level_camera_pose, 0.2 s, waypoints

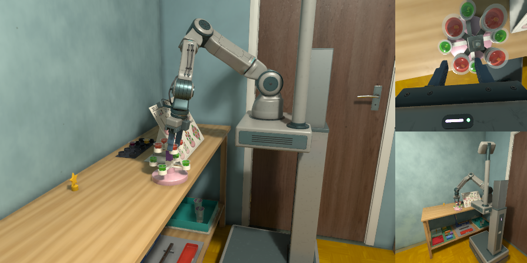R -94 368 1110, -18 98 8, 39 0 92, 52. Base. Camera 525, 0 27 96, 100 0 0
R476592528482598508539500592052 B500500500

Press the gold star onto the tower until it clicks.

R476589529
